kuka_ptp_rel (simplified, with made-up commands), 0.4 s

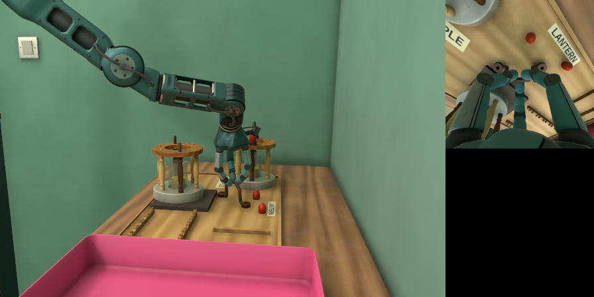R joints -31 45 36 44 -77 82, 503 348 73, 5 9 -99, 46 -89 -6, 9, tips 0 -12 151, 10 6 152, -13 8 153. Torso joints 762. Base. Camera 849 -670 387, -34 92 -21, 94 35 1

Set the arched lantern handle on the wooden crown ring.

PTP_REL {A1 -0.21, A2 -2.61, A3 12.99, A4 -1.31, A5 -6.39, A6 8.57}
GRIP(0.0)
